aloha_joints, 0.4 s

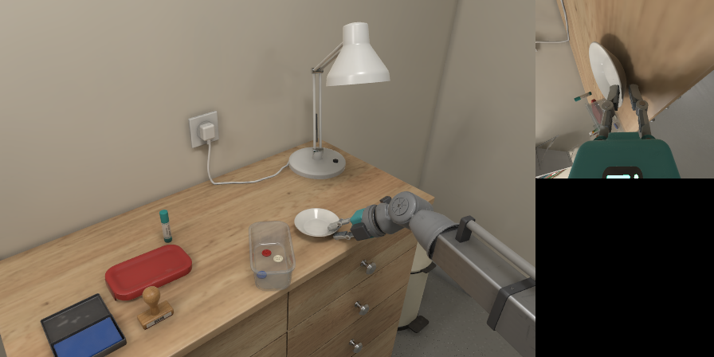R joints 61 137 124 36 -49 -140, 546 -718 919, 70 -36 -61, -56 25 -79, 15. Torso joints 539. Camera 601 68 1549, 11 -84 -53, -99 -13 -1
[1.065, 0.137, 0.124, 0.627, -0.858, -2.439, 0.21, 0.539]

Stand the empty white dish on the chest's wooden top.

[1.068, 0.135, 0.122, 0.639, -0.850, -2.451, 0.24, 0.539]
